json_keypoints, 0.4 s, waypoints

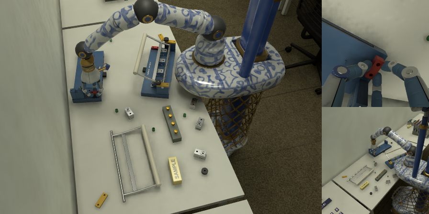R 627 -13 55, 0 8 -100, 17 98 8, 17, tips 0 -14 147, 13 12 148, -13 12 147. Base. Camera 554 1006 1158, -15 -60 -78, -97 25 0
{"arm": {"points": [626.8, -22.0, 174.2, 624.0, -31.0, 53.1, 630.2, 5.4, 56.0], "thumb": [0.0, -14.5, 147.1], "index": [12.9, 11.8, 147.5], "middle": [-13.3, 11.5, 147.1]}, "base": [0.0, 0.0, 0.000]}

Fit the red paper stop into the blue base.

{"arm": {"points": [626.7, -22.7, 167.5, 625.3, -23.6, 47.0, 629.0, -1.9, 48.8], "thumb": [0.0, 7.4, 134.2], "index": [9.8, -3.6, 143.3], "middle": [-11.1, -3.2, 143.3]}}
